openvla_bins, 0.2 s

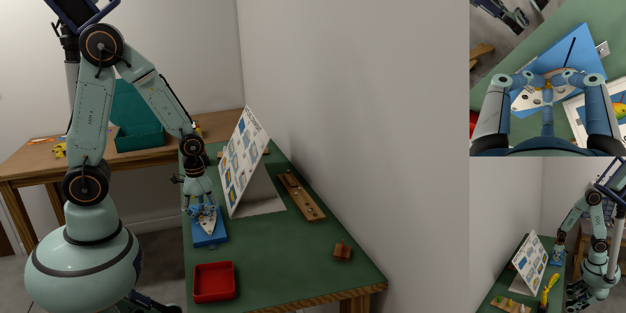R -107 189 1102, 10 91 40, 83 -29 47, 10, tips 0 -13 132, 12 6 133, -11 6 133. Base. Camera 625, -10 -91 -40

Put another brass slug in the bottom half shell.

128 128 128 128 128 128 26 128 127 128 129 129 128 127 128 128 128 128 128
